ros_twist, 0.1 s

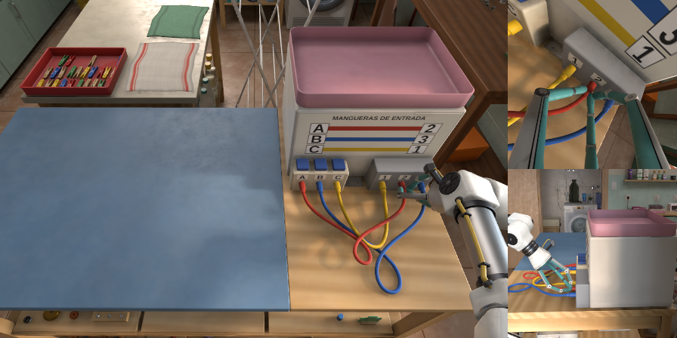R 522 -799 49, 64 -1 -76, 4 -100 4, 7, tips 0 -19 198, -2 6 195, -5 -1 196. Camera 90 -315 771, 61 -7 -79, -12 -99 0

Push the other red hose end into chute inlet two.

twist: {linear: {x: -0.001, y: 0.000, z: 0.000}, angular: {x: 0.00, y: 0.00, z: 0.00}}
gripper: {position: 0.000}
thumb: {thumb_x: 0.000, thumb_y: -0.056, thumb_z: 0.023}
index: {index_x: 0.067, index_y: 0.037, index_z: 0.032}
middle: {middle_x: -0.060, middle_y: 0.037, middle_z: 0.031}
